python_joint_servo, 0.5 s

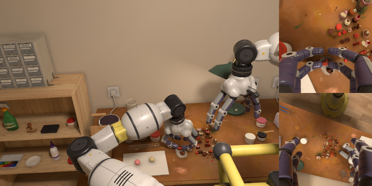R joints 129 14 -104 97 -54 84 146, 571 0 269, 0 0 -100, -33 94 0, 202, tips 29 -117 235, 29 116 235, -29 116 235, -29 -116 235. L joints 77 47 -72 118 -104 88 -43, 668 231 22, 23 -16 -96, -37 -93 7, 11, tips 30 19 209, 29 -18 208, -29 -23 211, -29 22 211. Torso joints 466. Camera -336 431 958, 87 2 -50, -1 -100 -6
right.servo_j([2.247, 0.251, -1.819, 1.686, -0.935, 1.458, 2.551])
right.gripper.move(0.202)
right.move_thumb(0.029, -0.117, 0.235)
right.move_index(0.029, 0.116, 0.235)
right.move_middle(-0.029, 0.116, 0.235)
right.move_ring(-0.029, -0.116, 0.235)
left.servo_j([1.337, 0.818, -1.252, 2.054, -1.813, 1.529, -0.750])
left.gripper.move(0.011)
left.move_thumb(0.030, 0.019, 0.209)
left.move_index(0.029, -0.018, 0.208)
left.move_middle(-0.029, -0.023, 0.211)
left.move_ring(-0.029, 0.022, 0.211)
torso.move(0.466)

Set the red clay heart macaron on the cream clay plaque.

left.servo_j([1.339, 0.813, -1.256, 2.051, -1.812, 1.536, -0.748])
left.move_thumb(0.030, 0.020, 0.209)
left.move_middle(-0.029, -0.018, 0.208)
left.move_ring(-0.029, 0.017, 0.208)
